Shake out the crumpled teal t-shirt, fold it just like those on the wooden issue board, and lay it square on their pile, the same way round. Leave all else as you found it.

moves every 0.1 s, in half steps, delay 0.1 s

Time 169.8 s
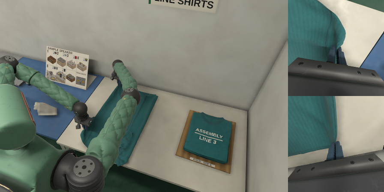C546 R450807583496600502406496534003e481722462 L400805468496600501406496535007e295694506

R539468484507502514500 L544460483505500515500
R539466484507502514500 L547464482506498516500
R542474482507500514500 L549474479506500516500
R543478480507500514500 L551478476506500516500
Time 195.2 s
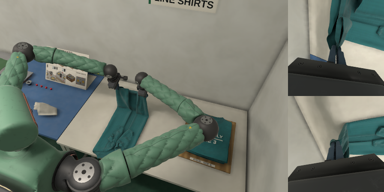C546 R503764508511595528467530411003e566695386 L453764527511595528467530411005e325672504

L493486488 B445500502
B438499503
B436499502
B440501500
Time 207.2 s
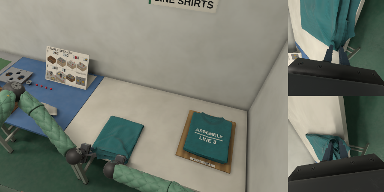C546 R469809410523575562474566429020e557727313 L415809429523575562474566430020e315709464

R488480485506500499509 L496480481507500497510e516496501
R489480488507500497500e502500504 L498480485507500497500
R488480490507500497509e500500507 L499480487507500497509
R488476492507500497500 L500478488507500497500
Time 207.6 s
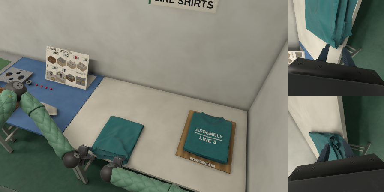C546 R467805406524572565475569432041e557728311 L414805425524572565474569432041e318708464

R487482494504500498500 L500484488506500499500
R490486496504500498500 L502488494
L499494497
R498498499500500500500
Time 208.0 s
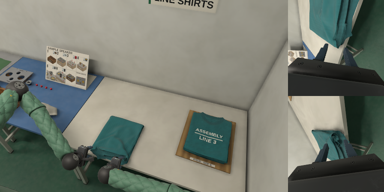C546 R465802405525569567476572435050e557728312 L415802423525570567475572435050e320707464

hold
hold
R496502500501500498510 L498502499501500498509
R496508502501500498519 L500508500501500498519
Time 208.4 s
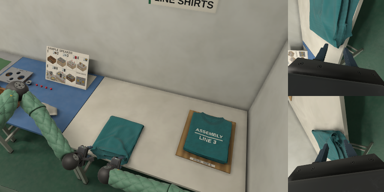C546 R465802405525570567476572435050e557728312 L415802424525570567475572435050e320707464

R497512505 L501512503
R497512508500500500510 L501514506501500498528
R497514508 L503514507
R497514508503500499509 L503514507501500498509
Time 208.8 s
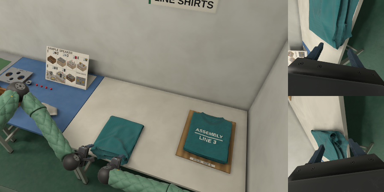C546 R465804406525569568476572435079e556730313 L415804424525569568476572435079e320709463

R500514507 L502514508
R501514510 L502514511503500499500
R504516517 L504516517
R506516520 L506518520e503504499
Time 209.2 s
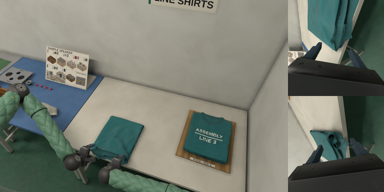C546 R465808408525568569476573436088e556732314 L416808427526568569476573436088e320712463

R508518521 L505520522e497504501
R504520519 L506518520e501508498
R501520513 L504518512e503508499
R500520507 L500520507
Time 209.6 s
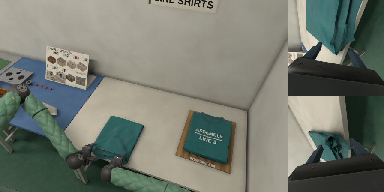C546 R467812413525568569476573436088e555733316 L418812431526568569476573436088e320713463

R501520503 L499520502
R501522503 L499522502
R499520502 L501522503
R497518501e495506511 L499520502
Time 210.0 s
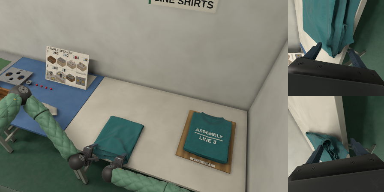C546 R467817414525568568476573436088e554735317 L419817432526568569476573436088e321715463

R498512499 L498512499
hold
hold
hold
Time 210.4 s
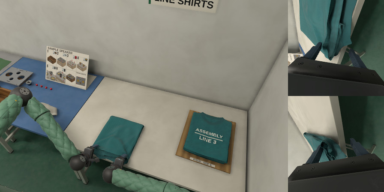C546 R467820415525568569476573436088e554736318 L419820433526568569476573436088e322718463

R498498499 L498498499
R498502499 L497502501
R498504499 L496504500
R497504498 L497506498
R496504500 L498504499
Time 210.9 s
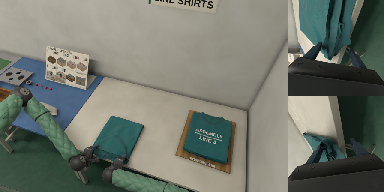C546 R467821415525568569476573436088e554736318 L419821433526568569476573436088e321718462

R497504498 L498504499
R498504499 L498504499
R498504499 L498504499
R498504499 L498504499
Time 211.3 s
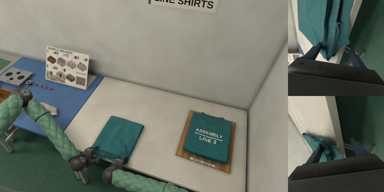C546 R467823414525568569476573436088e553737318 L419823433526568569476573436088e322719462

R498504499 L498506499
R498504499 L497506498
R498506499 L497504498498498499500
R498506499 L497504498
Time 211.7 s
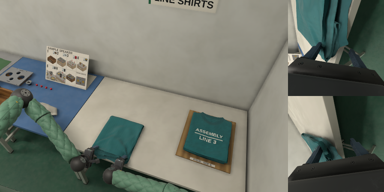C546 R467824415525568569476573436088e553738318 L419824433526568569476574437088e322720462

R498506499 L498506499
R498504499 L498506499
R498506499 L498506499
R498496499 L498496499
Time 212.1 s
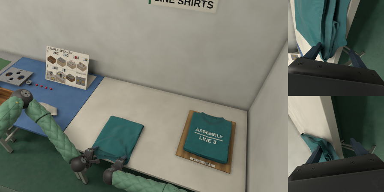C546 R467825415525568569476574436088e553739318 L419825433525568569477573436089e322722462

hold
hold
R498500499
hold
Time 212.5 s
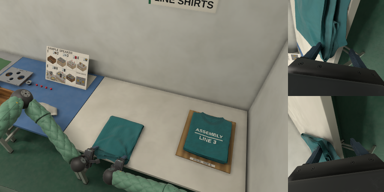C546 R467825415525568569476573436088e553739318 L419825433525568569477573436088e322722462

hold
R495500490 L493500488499502502500
R493500481 L490500482
R491500477497502501500 L489500476499502502500
R489500476 L489500476
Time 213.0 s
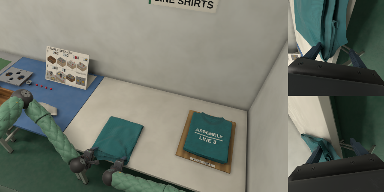C546 R467825412525568569476573436088e553739317 L418825431526568568476573436088e322722462

R489500476497500501500 L489500476497500501500
R490500475 L491500477496500502500
R490498475494500501500 L491498477496500502500
R489498476 L491498477
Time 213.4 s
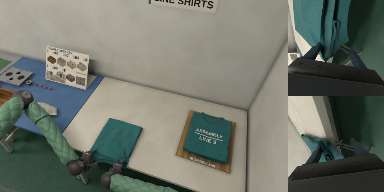C546 R465825408526569568476573436088e553740315 L416825426525569567475572435089e322723462

R489498476 L489498476497500501500
R489498476497500501500e502496501 L491498477497500501500e506502499
R492500483 L494498484497500501500
hold
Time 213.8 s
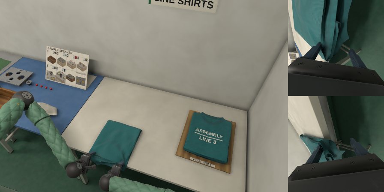C546 R463825404525570567475571434088e553740314 L414825422525570567475571434088e322724461

hold
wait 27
R497492501497500501491 L499492502500500500491
R498486503497498501482 L501486503498500499482
R500484504 L500484504
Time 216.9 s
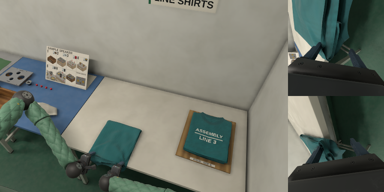C546 R463824404525571566475571434088e553740315 L414824422525571566475571434081e323724461

R500484504499500502480 L500484504499500502489
R500486504 L501486506
R501490506498500499490 L503488507500498500490
R500490507 L500490507
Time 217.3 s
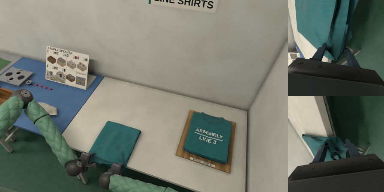C546 R464821405524571566475570433051e554738314 L415821423524571566475570434051e322722462

R500490507500500500490 L500490507498500499490
R500488507 L500488507
R501488506500500500490 L500488507500500500490
R501488506 L500488507
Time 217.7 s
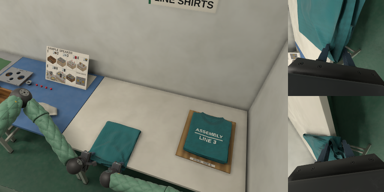C546 R464820407524571566475570433032e554737315 L416820425524571566475570433032e321720462

R500490507500500500490 L500490507500500500490
R500488507 L500490507
R500488507500500500490 L501490506500500500490
R501490506500500500490 L501490506500500500490
